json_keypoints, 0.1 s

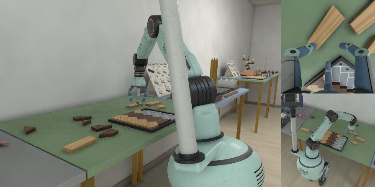R 461 -291 851, 4 2 -100, -98 -18 -4, 69, tips 0 -43 147, 37 21 147, -37 22 147. Base. Camera -373 793 1130, 59 -79 -17, -80 -60 2
{"arm": {"points": [455.9, -293.1, 970.7, 504.5, -283.0, 852.7, 416.7, -299.2, 849.0], "thumb": [0.0, -43.1, 146.7], "index": [36.8, 20.9, 147.0], "middle": [-36.9, 21.5, 147.1]}, "base": [0.0, 0.0, 0.000]}

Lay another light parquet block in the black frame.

{"arm": {"points": [481.9, -317.8, 960.9, 531.5, -316.5, 842.8, 441.9, -319.2, 839.2], "thumb": [0.0, -43.4, 146.8], "index": [36.4, 21.0, 147.2], "middle": [-37.2, 21.6, 147.2]}, "base": [0.0, -0.1, 0.000]}
